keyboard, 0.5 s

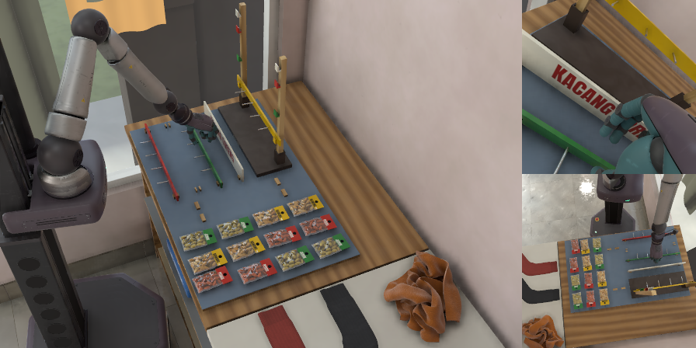R -187 1432 1564, 0 100 0, 92 0 39, 35, tips 14 22 125, 24 71 125, 6 71 125, -10 40 66, -21 39 59. Base. Camera 1501, 1 72 70, 100 -1 0

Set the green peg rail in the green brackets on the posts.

> f27 x13 thumb 0 7 0 index 0 -6 0 middle 0 -6 0
